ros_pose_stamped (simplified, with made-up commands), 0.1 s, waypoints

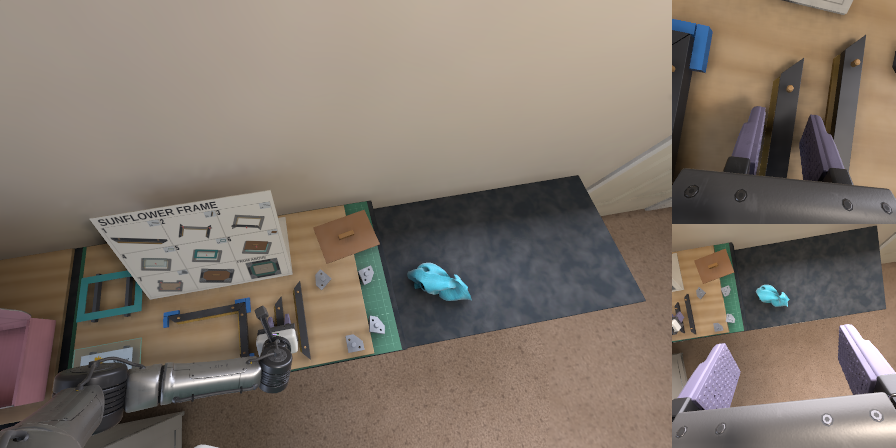R 277 -401 674, 52 12 -85, 34 -94 8, 94. L 244 173 41, 58 21 -79, 35 -94 0, 36. Base. Head 10 68. Camera 216 10 933, 36 6 -93, 17 -99 0
right_pose: {position: {x: 0.2769, y: -0.4015, z: 0.6738}, orientation: {x: -0.944, y: -0.179, z: -0.278, w: 0.009}}
right_gripper: {position: 0.0940}
left_pose: {position: {x: 0.2443, y: 0.1732, z: 0.0409}, orientation: {x: -0.931, y: -0.166, z: -0.321, w: 0.058}}
left_gripper: {position: 0.0357}
base: {forward: 0.0000, left: 0.0000, turn_left: 0.000}
head: {pan: 0.173, tilt: 1.194}

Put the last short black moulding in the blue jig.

right_pose: {position: {x: 0.2768, y: -0.4014, z: 0.6728}, orientation: {x: -0.944, y: -0.179, z: -0.278, w: 0.009}}
left_pose: {position: {x: 0.2441, y: 0.1728, z: 0.0394}, orientation: {x: -0.931, y: -0.165, z: -0.321, w: 0.058}}
base: {forward: -0.0002, left: 0.0006, turn_left: 0.000}
head: {pan: 0.170, tilt: 1.193}
